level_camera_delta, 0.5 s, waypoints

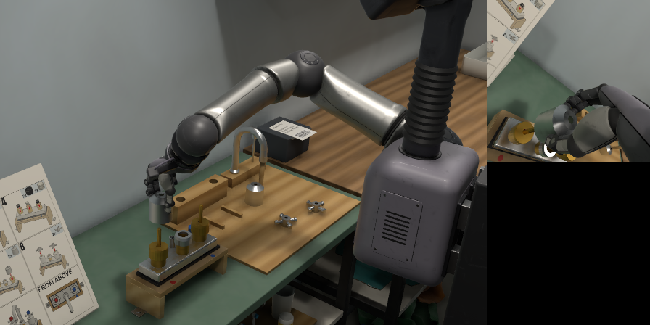R -104 706 1228, 1 100 1, -56 0 83, 38, tips 14 14 105, 20 65 105, 5 65 105, -8 36 46. Base. Camera 928, 3 45 89, 100 -7 0

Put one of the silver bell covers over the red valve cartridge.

R496514493499500501485t499511498i500494499m501494499r500500500 B500500500
